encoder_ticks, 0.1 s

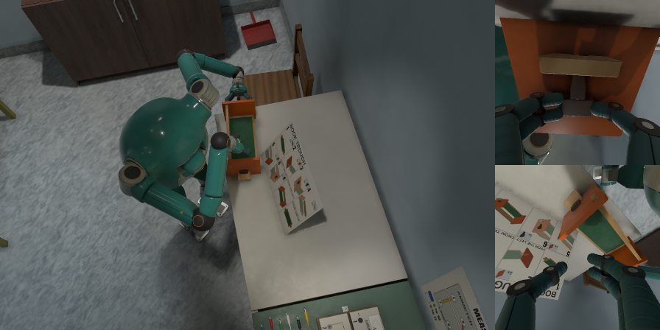R joints 106 18 -43 113 86 -95 -67, 298 160 289, -1 46 -89, -100 0 1, 29, tips 0 -24 145, 12 22 146, -12 23 147. L joints -48 30 30 99 -22 94 -33, 76 395 95, 66 -74 11, 75 66 -1, 34, tips 0 25 130, 12 -26 130, -12 -26 131. Torso joints 430. Base. Camera 885 -412 1827, -30 30 -90, 79 62 -6
3249,2254,1555,3329,3024,969,1291,29,0,-24,145,12,22,146,-12,23,147,1499,2386,2385,3178,1803,3118,1670,34,0,25,130,12,-26,130,-12,-26,131,430,0,0,2048

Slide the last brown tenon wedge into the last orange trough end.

3249,2254,1555,3329,3024,969,1291,29,0,-24,145,12,23,146,-12,23,147,1506,2385,2380,3170,1798,3119,1666,19,0,11,122,12,-15,126,-12,-15,126,430,0,0,2048
